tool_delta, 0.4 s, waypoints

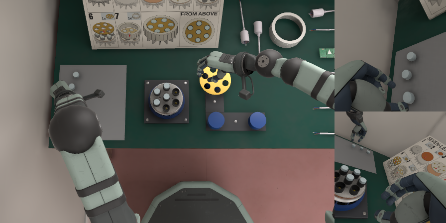R 117 975 333, -33 93 -16, -81 -19 55, 17, tips 12 25 104, 20 55 105, 5 55 105, -9 34 55. L -296 1060 294, 0 100 -1, 65 -1 -76, 17, tips 12 -18 105, 13 -60 106, 5 -36 63, -8 -34 55. Base. Camera 1106, 1 97 23, 100 -1 0

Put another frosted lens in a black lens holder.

R500500500500500501501t500500500i500500500m500500500r500500500 L500501511500500500499t501498500i500502500m500500500r500500500 B500500500
